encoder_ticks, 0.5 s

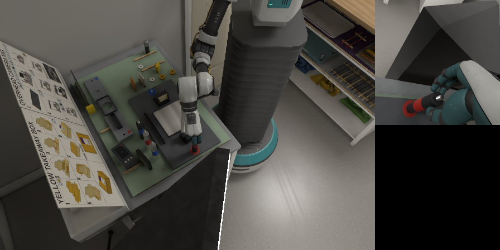R joints 14 19 103 25 -79 -6, 504 -308 949, 0 0 -100, 98 19 0, 25, tips 14 26 124, 23 67 125, 6 66 125, -9 40 58, -22 40 53. Torso joints 448. Base. Camera 1063 -298 1948, -52 -4 -85, -5 100 -1
2204,2266,3217,2328,1148,1978,25,14,26,124,23,67,125,6,66,125,-9,40,58,-22,40,53,448,0,0,2048

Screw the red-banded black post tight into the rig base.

2391,2337,2961,2730,918,1287,20,15,31,124,23,63,125,6,63,126,-10,40,66,-21,39,59,448,0,0,2048
